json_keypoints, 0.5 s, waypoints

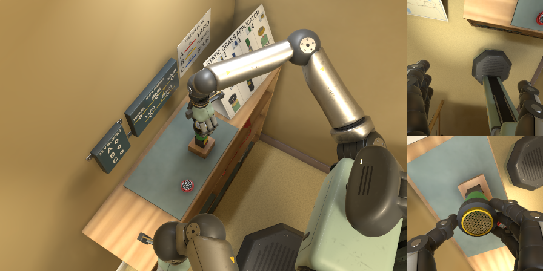R 583 -201 196, 0 0 -100, -91 42 0, 53, tips 0 -33 145, 23 30 146, 0 38 147, -23 30 146. L 409 261 346, 0 0 -100, 0 -100 0, 126, tips 0 76 145, 23 -74 147, 0 -74 147, -23 -74 147. Base. Camera 300 349 1234, 21 -43 -88, -90 -44 0
{"right": {"points": [583.4, -200.7, 316.2, 616.0, -216.5, 196.2, 549.8, -185.9, 196.3], "thumb": [0.0, -32.9, 144.6], "index": [23.0, 29.7, 146.1], "middle": [0.0, 37.7, 146.6], "ring": [-23.0, 29.8, 146.2]}, "left": {"points": [409.3, 261.3, 465.7, 409.2, 188.2, 345.7, 409.0, 334.3, 345.6], "thumb": [0.0, 75.7, 144.9], "index": [23.0, -74.1, 146.5], "middle": [0.0, -74.1, 146.5], "ring": [-23.0, -74.1, 146.5]}, "base": [0.0, 0.0, 0.000]}

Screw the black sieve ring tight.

{"right": {"points": [581.1, -201.7, 316.5, 584.3, -231.4, 196.7, 577.4, -173.7, 196.3], "thumb": [0.0, -14.5, 139.6], "index": [23.0, 21.3, 144.4], "middle": [0.0, 22.9, 144.6], "ring": [-23.0, 21.3, 144.9]}, "left": {"points": [409.1, 261.6, 465.7, 409.0, 188.5, 345.8, 408.9, 334.6, 345.7]}, "base": [0.0, 0.2, 0.000]}
